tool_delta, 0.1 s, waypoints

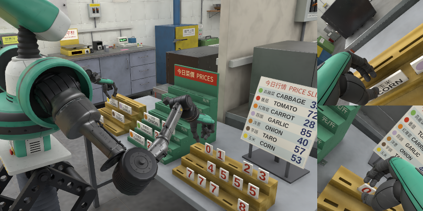R 155 494 949, 8 99 8, 78 -11 61, 18, tips 15 31 124, 24 64 126, 6 63 125, -10 40 66, -22 39 59. L -304 507 1561, 15 98 13, -77 20 -61, 18, tips 15 -30 125, 24 -63 125, 6 -63 125, -10 -40 66, -22 -39 59. Base. Camera 662, -1 35 94, 100 3 0

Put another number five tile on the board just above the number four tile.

R442486495497500501500t500500500i500500500m501500500l500500500 L500499499500500500501t500501500i500500500m501500500l501500499 B500501500
